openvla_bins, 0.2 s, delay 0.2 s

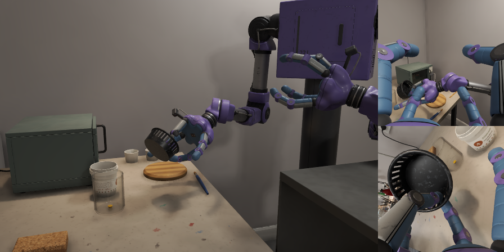R -55 92 1014, -62 55 -56, 44 83 34, 0, tips 0 -8 178, 116 0 177, 0 8 178, -116 0 177. L 287 -149 933, -79 -37 50, 55 -77 31, 113, tips 0 66 179, 67 0 179, 0 -66 179, -66 0 179. Camera 440, -1 -98 -21

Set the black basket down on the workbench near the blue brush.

134 139 130 160 123 104 0 128 128 128 128 128 128 128 128 128 128 128 128 128 128 128 128 128 128 147 128 128 128 128 128 128 128 128 128 128 128 128
